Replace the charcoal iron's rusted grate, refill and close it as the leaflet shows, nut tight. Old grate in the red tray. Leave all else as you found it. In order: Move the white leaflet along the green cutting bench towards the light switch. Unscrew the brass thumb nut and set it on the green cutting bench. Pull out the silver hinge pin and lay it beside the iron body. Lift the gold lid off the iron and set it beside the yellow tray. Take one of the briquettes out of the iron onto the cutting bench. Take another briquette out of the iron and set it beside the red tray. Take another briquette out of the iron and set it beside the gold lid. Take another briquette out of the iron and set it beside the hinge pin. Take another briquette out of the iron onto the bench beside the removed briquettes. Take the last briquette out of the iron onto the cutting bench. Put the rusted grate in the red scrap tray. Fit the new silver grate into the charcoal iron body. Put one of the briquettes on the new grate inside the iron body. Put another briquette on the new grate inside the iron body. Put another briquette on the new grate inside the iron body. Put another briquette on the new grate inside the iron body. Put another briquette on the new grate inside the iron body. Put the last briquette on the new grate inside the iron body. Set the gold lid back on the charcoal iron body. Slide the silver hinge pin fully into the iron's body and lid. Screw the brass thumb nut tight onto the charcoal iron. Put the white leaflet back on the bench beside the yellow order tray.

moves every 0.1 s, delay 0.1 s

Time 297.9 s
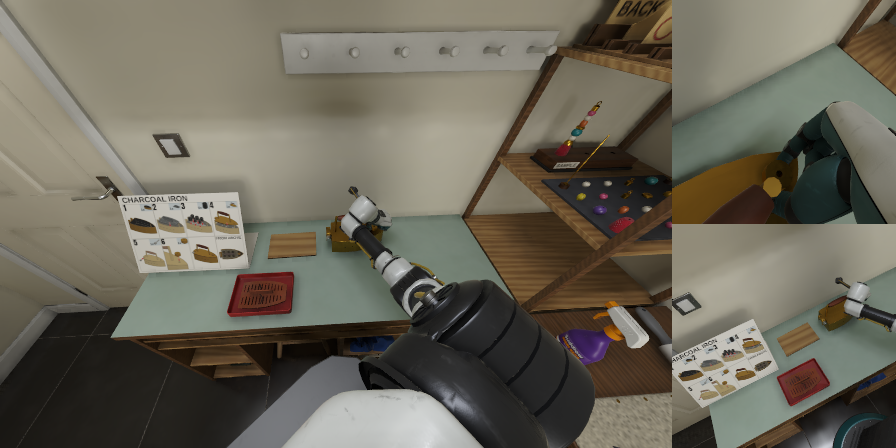C545 R538665412492597521591499541011t516529624i515565625m507545563r490543556l478541551e543616313

hold
hold
hold
R500497498500499500500t500510498i501490498
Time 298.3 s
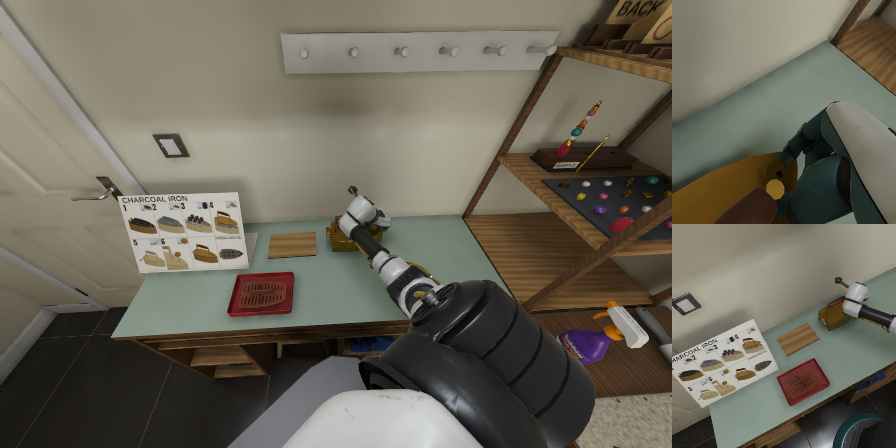C545 R538665412492597521591499540012t516528624i515564625m507545563r490543556l478541551e543616314

R500497498500495500500t500502500i500498500
R501498499499479500500t500498500i500501500
R502498500497461499500t500496500i500503500
R502498501497448498500
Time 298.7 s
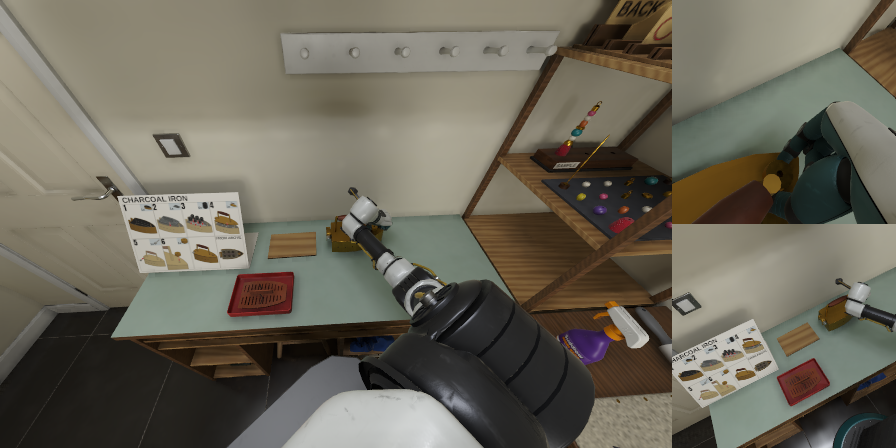C545 R539665412488598517579499561015t516526624i515567625m507545563r490543556l478541551e551616311

R501498501497445497500
R500498501498447497500i500501500m500499504r500499502l500500502
R499498501499449497500t499499500i500502500m500499506r500498506l500499503
R498497501500453497500m500500506r500499505l501498506
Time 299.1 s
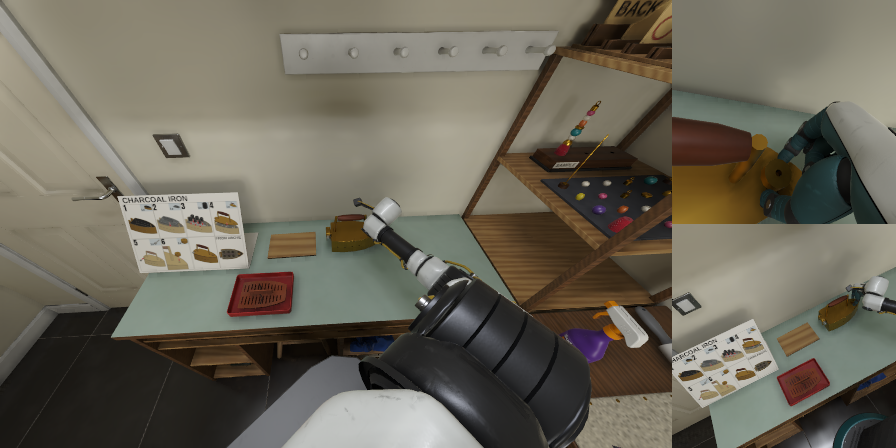C545 R538665412485599503521500598017t516524624i515569626m507544566r490542559l478541553e567608310

R499498500500458497500m500500503
R499498500500461498500m500500502r500500502l500500503
R499498500501463498500m500500502r500500502l500500502
R499497500501464498500r500500502l500500502
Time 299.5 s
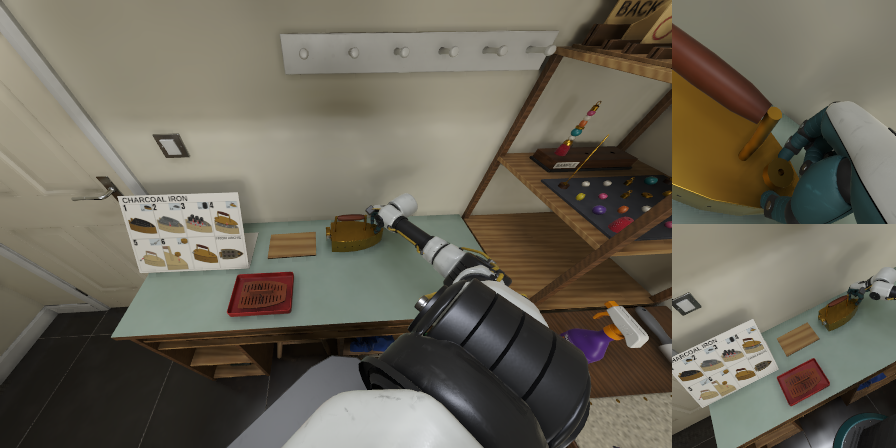C545 R538665413489599496469500595019t515524624i515570626m507544570r490541563l478540558e572601315

R499498500501465497500m499500502r500500502
R498498499501464498500m499500502
R498498499502463498500m500500502r500499501
R498498499502462498500m500500502r500499501
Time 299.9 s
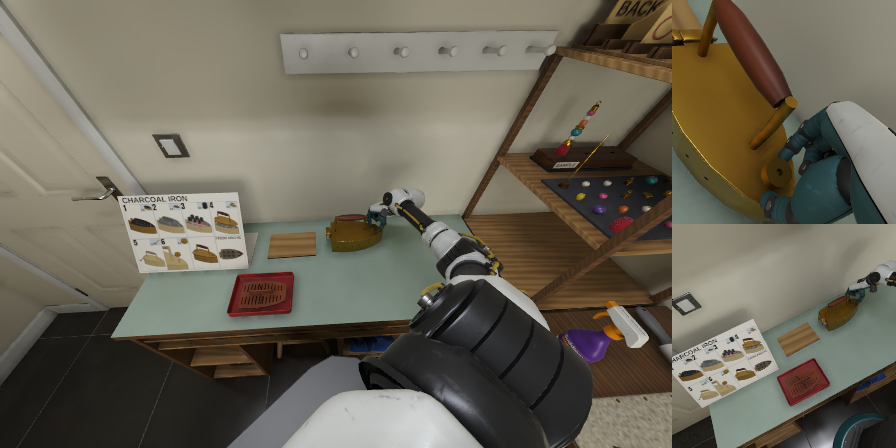C545 R538665413495600494430501571019t515524624i515571626m506544572r490541565l478540559e566598322

R497498498502469499500m500500502
R496498497501482500500r500500501
Rr500500501
R500497497
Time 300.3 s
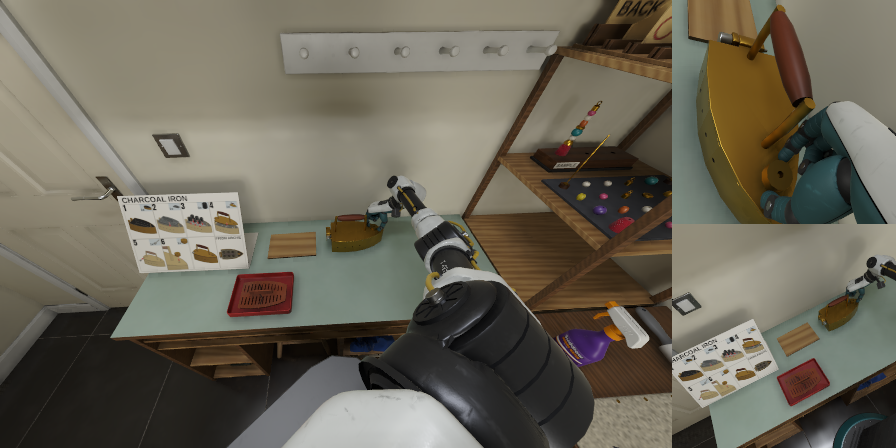C545 R538665413497600494413500548019t515524624i515571626m506544574r490540566l478540559e558595329

hold
Rt499504500i500494500
hold
Rt500504500i500494500
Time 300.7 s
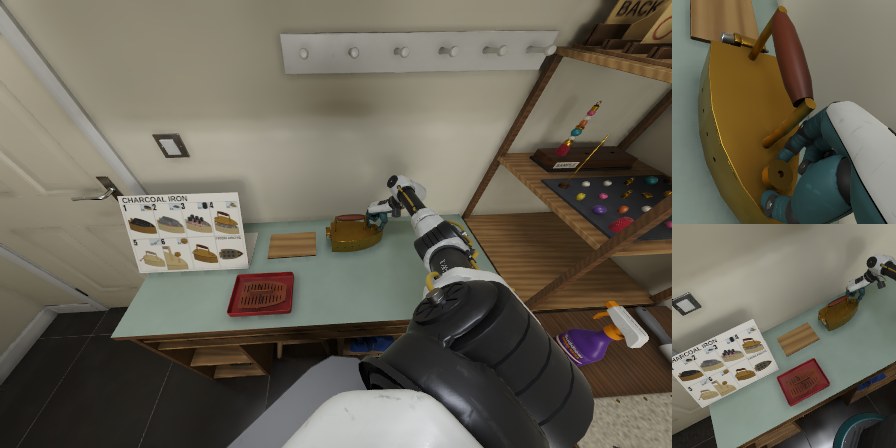C545 R538665413497600494413500549014t515526624i515567626m506544574r490540566l478540559e557595329

Rt501500500i500497499
Rt501509498i502489497m500500499r500500499l501500499
Rt502518495i503481494m500500497r500500497l501500497
R500498498500503500500t502521494i503479493
R501497498499514500500i503479493m500500497r500500497
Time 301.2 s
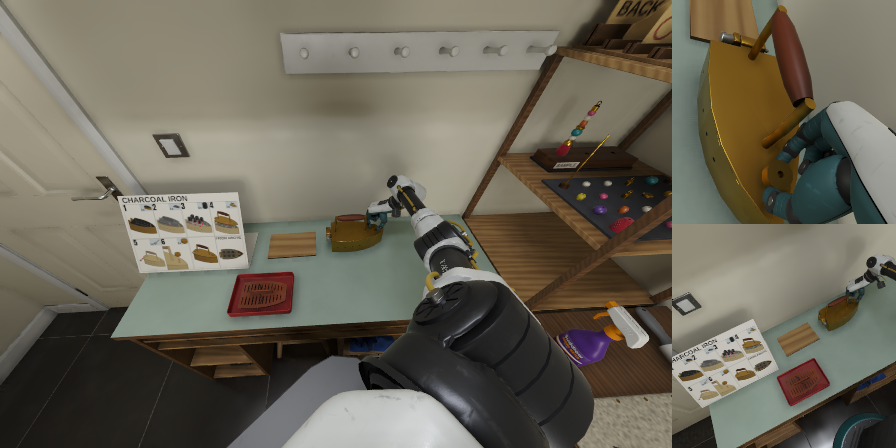C545 R538665413497600494413500549011t515528624i515564625m506544572r490540564l479540557e558595329

R502497497498526500500t502519494i503481493m500500497r500500497l500500498
R502497497498534501500t501516495i503483494m500500497l500500498
R502497497499536502500t501514496i502484495m500500497r500500497l500501498
R501497497499536502500t501513496i502484495m500500497r500500497l500501498
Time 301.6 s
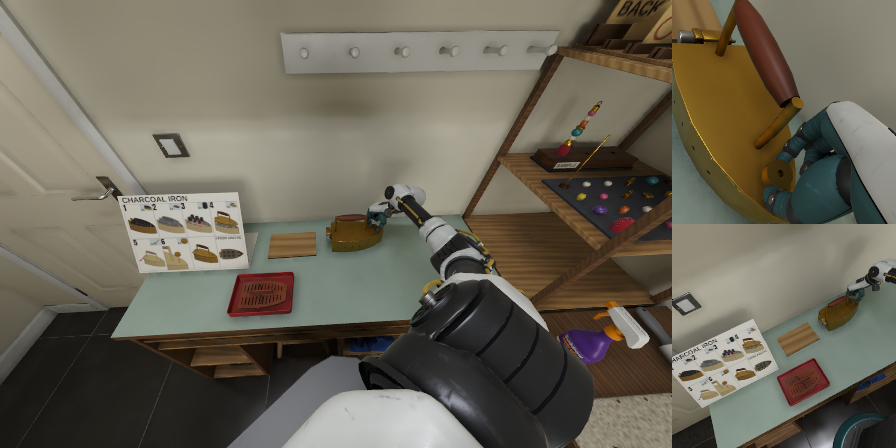C545 R538665412493600493438501578011t515529624i516565625m506544568r490540561l479540554e569598320

R501497497500536502500m500500497l500501498
R501496497500536502500t501512497m500500497r500501497l500501498
R500496497500536503500i502485496m500500497l500501498
R500497497500538503500t501511497m500501498
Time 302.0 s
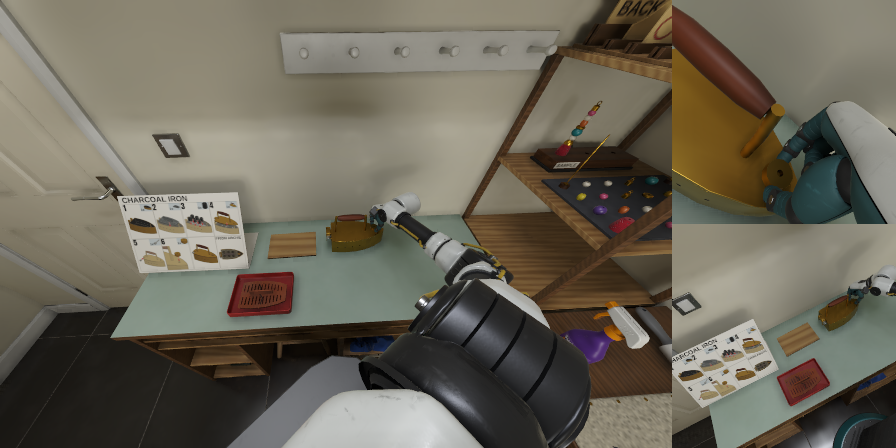C545 R538665412488599497479500598011t515529624i515566626m506544564r490541557l478542552e573602313

R501497497500541503500r500501499
R500497497501543502500t501510497i502485496
R500497497501546502500i501486496r499502499
R500497497502548502500t500509498
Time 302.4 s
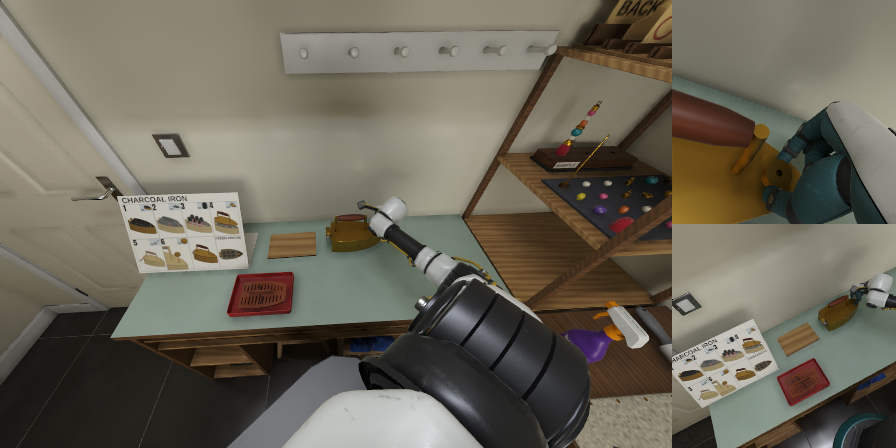C545 R538665412485599505533500594012t516529624i515566626m506545563r490542556l478542551e566610309

R500497497502549503500i502487497
R499497496503550502500t500509498i502488497
R499497496503548501500
R498497497502537501500t499508498i501490497
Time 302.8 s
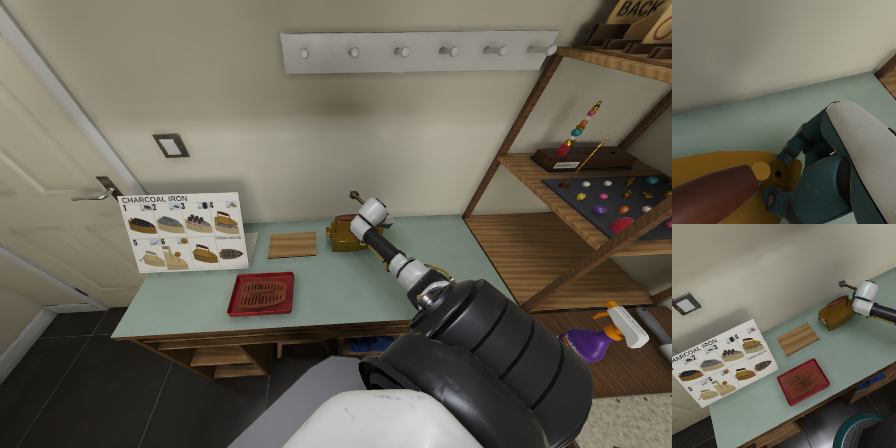C545 R539665412489598518583500556012t516528624i515565626m506545563r490543556l478542551e549616311

R499496498501520500500t499507498i501491497
Ri501492498
Rt501506498r500500501
R500497498500500500500t501509498i501490498
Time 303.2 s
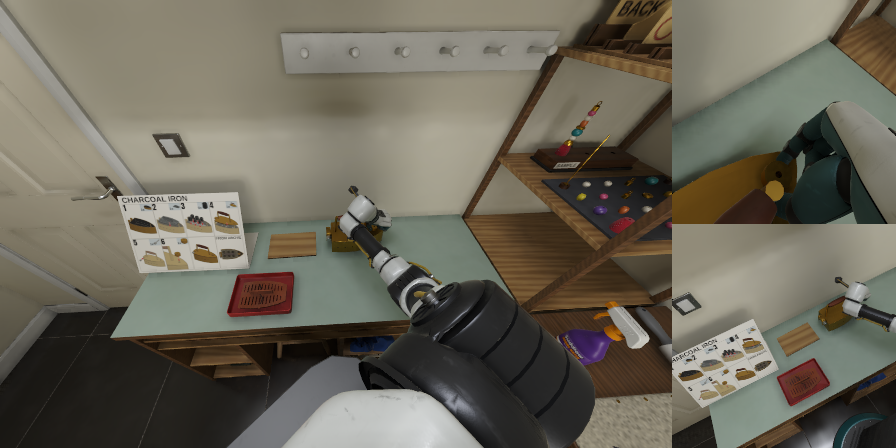C545 R539665412492598520592499540013t515527624i515565626m506545563r490543556l478542551e544616313

Rt501511497i501489497
Rt501512497i502488496r500500499
Rt500508498i501491498r500500499
R500496498500499500500t500502500i500498500r500501500
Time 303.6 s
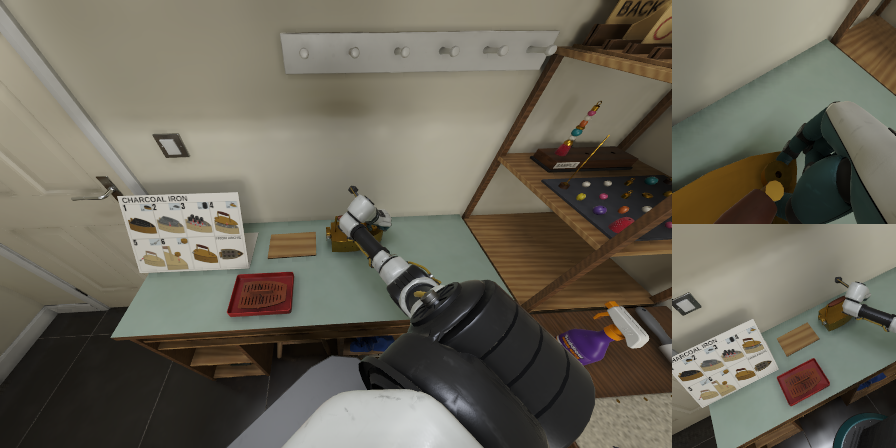C545 R539665412492598520592499540012t515527624i515565626m506545563r490543556l478542551e543616314

R500496498500494500500t500498500i500502500r500500501
R501497499499477499500t500496500i500503500
R501498500498460499500t500495500i500504500
R502498500497448498500t500498500i500503500
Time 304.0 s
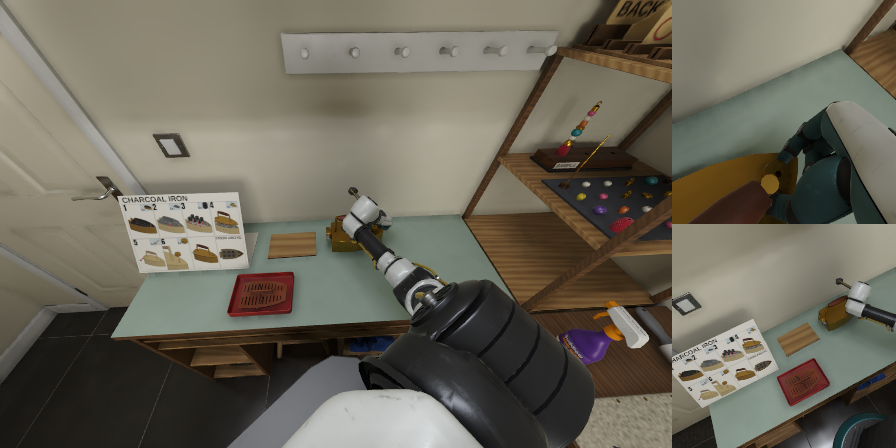C545 R539664412488598516578499562018t515524624i515568626m506545563r490543557l478542551e552616311

R501498500497445497500i500503499m500499505r500498503l500498504
R500498501498446497500m500498507r500497504l500499503
R499498501499449497500i500501500m500498507r500499507l501498505
R499498501500454498500m500500506r500500505l501500503
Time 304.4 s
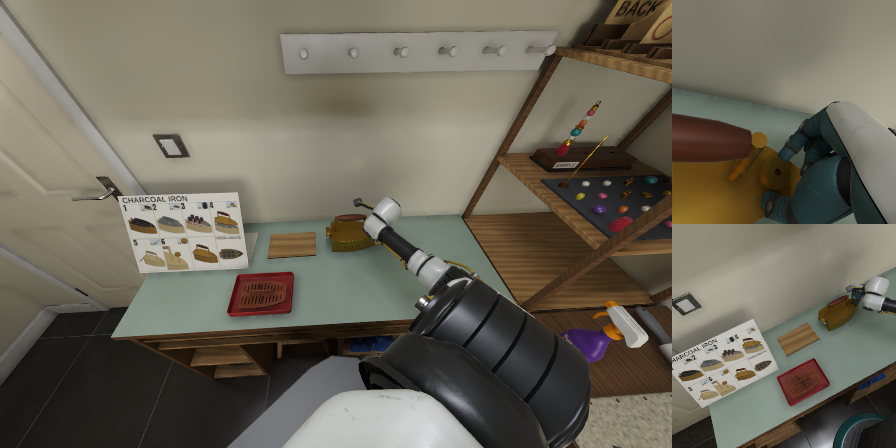C545 R538665412486599503520500598019t515523624i515571625m506543570r490540561l478540555e568608310

R499498500500458498500i500499500l500500503
R499498500500461498500r500500502l500500502
R498497500501463498500m500500502
R498498500501464498500m500500501
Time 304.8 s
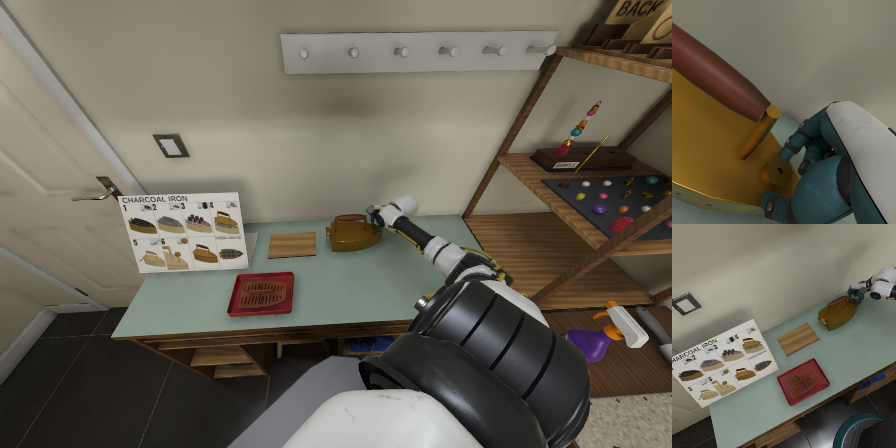C545 R538665412489599496468500595019t515524624i515570625m506543573r490540565l478540558e572601315

R499498500501465498500r500500501l501500501
R499498500501464498500
R498498499502463498500
R498498499502462498500
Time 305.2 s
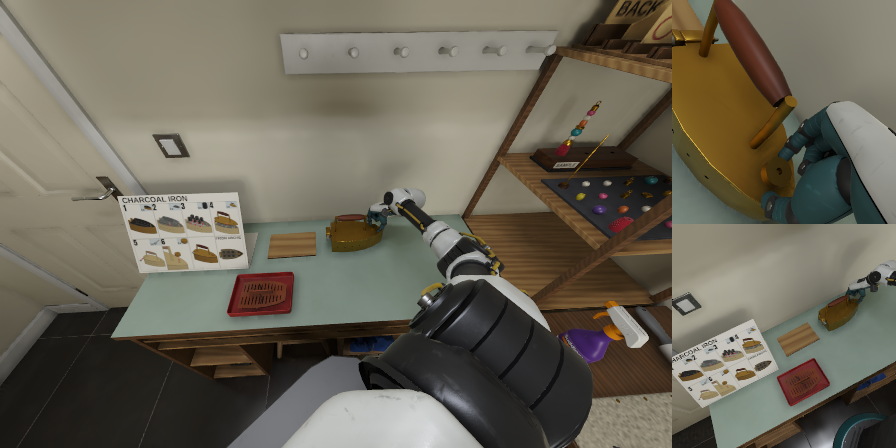C545 R539665413494600494429501570019t515524624i515570625m507543574r490540566l479540559e566597322

R497498498502470499500
hold
R498498496500495499500
hold
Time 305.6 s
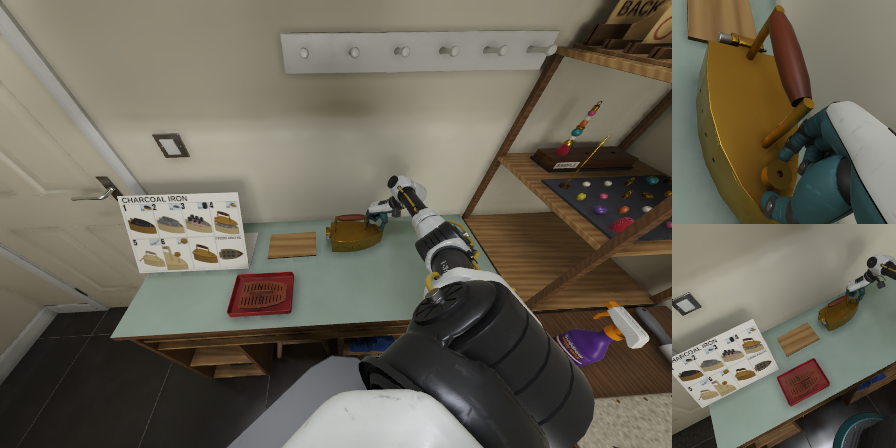C545 R538665412497600494413500549019t515524624i515570625m507543574r490540566l479540559e558595328

R500497497
hold
hold
Rt501504500i500496500
hold
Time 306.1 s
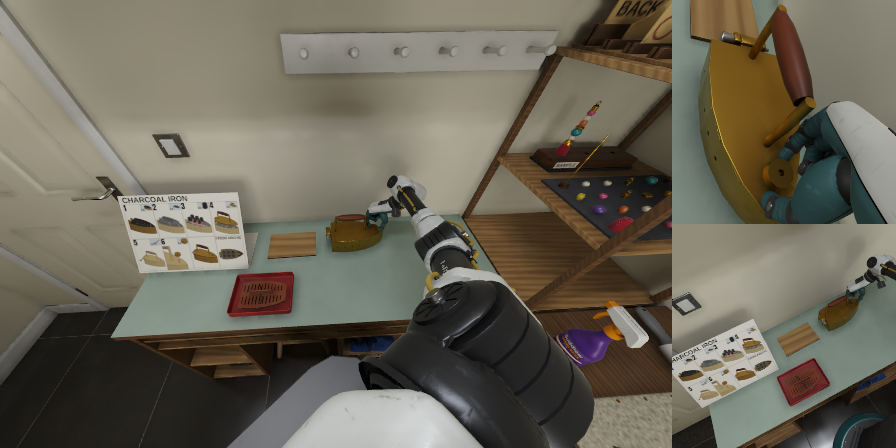C545 R538665412497600494413501549018t515524624i515570625m507543574r490540566l479540559e558595329

Rt500504500i500496500
Rt500501500i500499500
Rt501512497i502487496m500500499r500500498l500500499
Rt502524492i504475491m500500497r500500497l500500497
R500498498500503500500t503529488i505469487
R500497499500516501500t503528489i504471488m500500497r500500497l501500498
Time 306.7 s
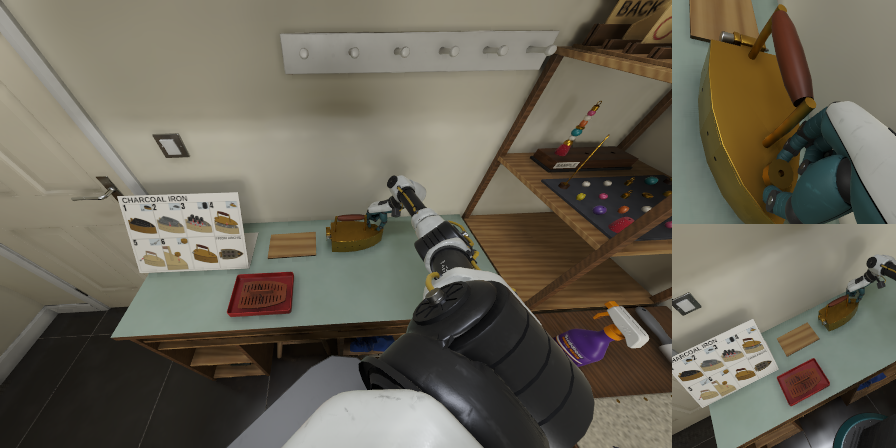C545 R538665412497600494413501549011t515529624i516566625m507543572r490540564l479540557e558595329

R500497499499529501500t503524491i503475490m500500497r500500497l501501498
R500497499499537502500t501518494i502481494m500500497l501501498
R500498498499537503500t501517495i502482495m500500497r500500497l500500498
R500498498499537503500t500516495i503484495m500500497l500500498
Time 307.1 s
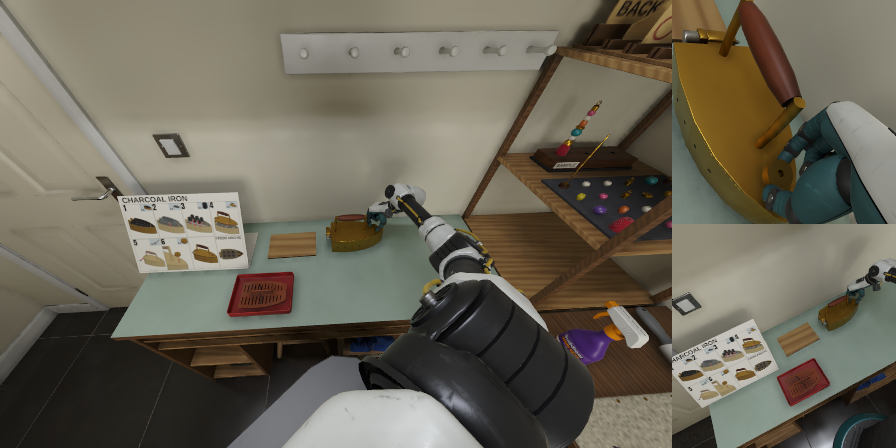C545 R538665413493600494436501577011t516529624i515565625m507543568r490540561l479540554e569599319

R500497498499536503500t500515495i503484495m500500497r500501497l500500498
R499497499499536503500t500513496i502485495m500500497r500501497l500501498
R499497499500537503500i502486496
R500497498500539503500t501515496i502485496m500501498r500501498l500501499
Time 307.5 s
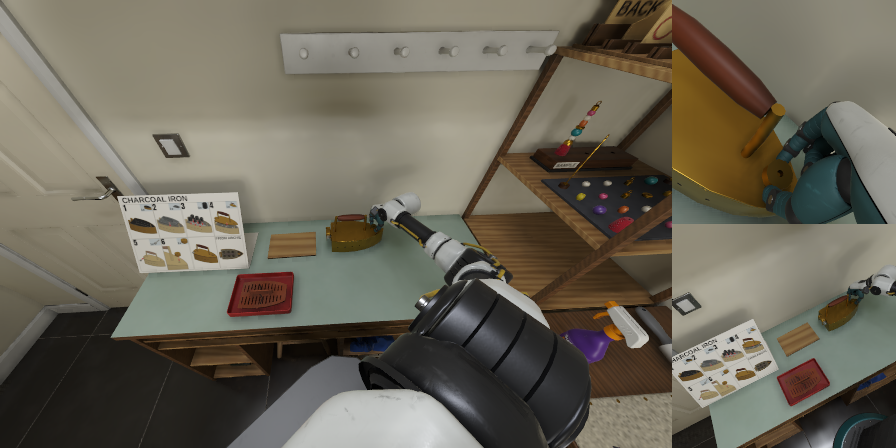C545 R538665412487599497478500597011t515528624i515565625m507543565r490541557l479541552e572603313

R500497497500542503500t501517495i502484495
R500497498501545503500t502518494i502482494m500501499r499501499
R499497498501547503500t501517495r499502499
R499497498502548502500
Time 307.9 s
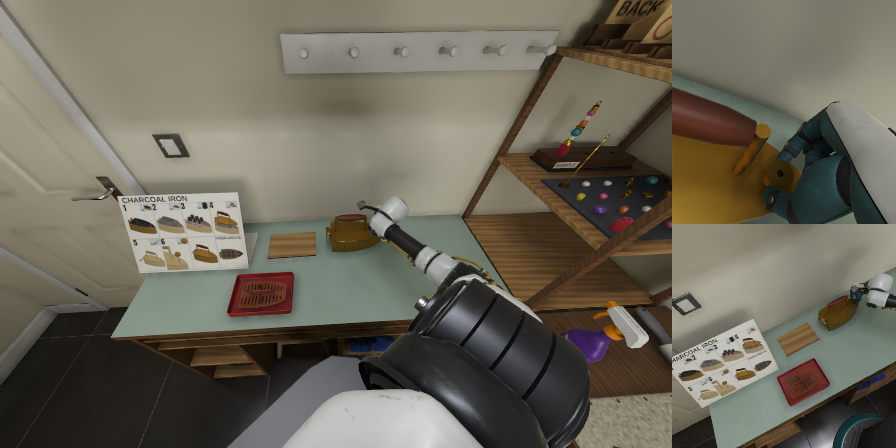C545 R538665412484599506532500595011t515529624i515566625m507544563r490542556l478542551e564611309

R499497497502548502500m500501500
R499497497503549502500
R499497497503546502500
R499497498502530501500
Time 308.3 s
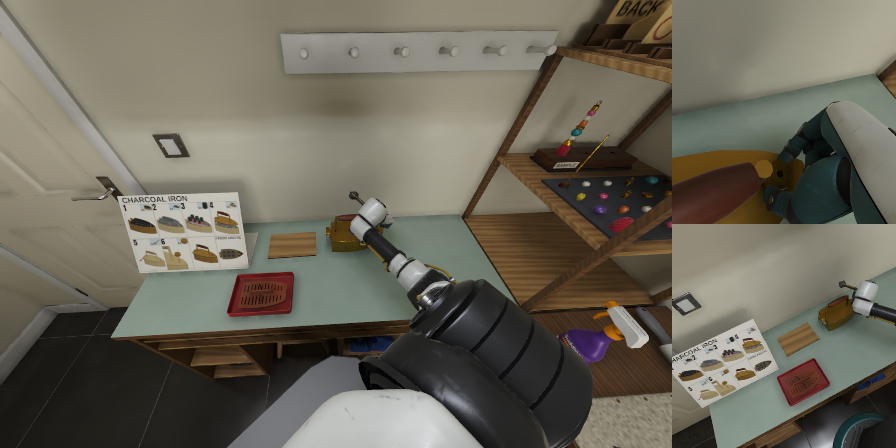C545 R538665412488598518582500557012t515529624i515566625m507545563r490543556l478542551e547616312

R499497498501513500500i503483495
R500496498500503500500
hold
Rt502516496i502483495
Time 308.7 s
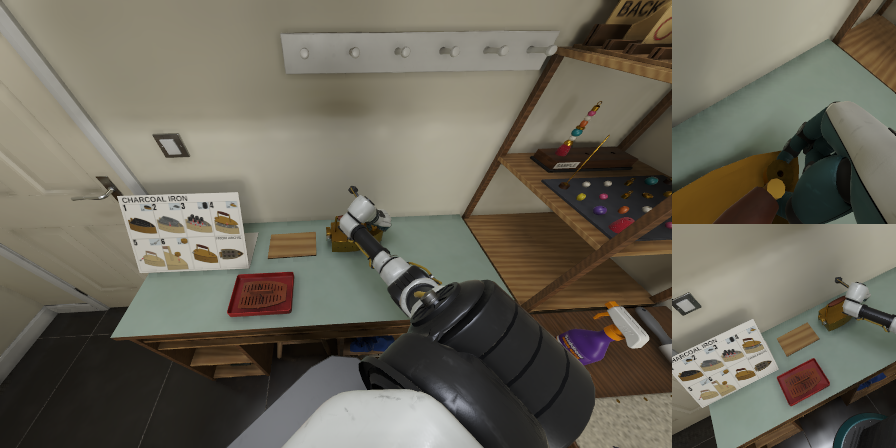C545 R538665412491597521592500540012t515529624i515566625m507545563r490543556l478542551e543616314

hold
Rt502516495i502484495
Rt502514495i503485495
R501497499t501513496i502486496
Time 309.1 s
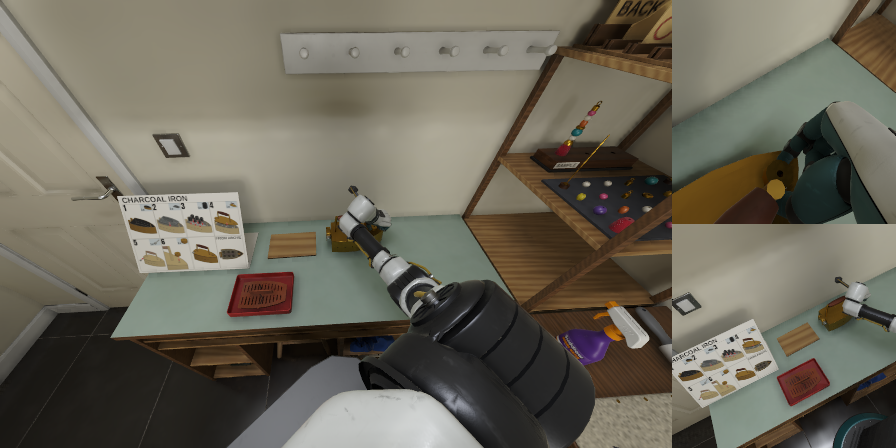C545 R538665412491597521592500540012t515529624i515566625m507545563r490543556l478542551e543616313

Rt501512496i502487496
R500496499t501515495i502485495
Rt502517495i503484495
Rt502519494i503482494
Rt502521494i503481494
Rt501510498i501490498
R500496499500499500500t500499500i500501500
R501497499500488499500t500498500i500502500
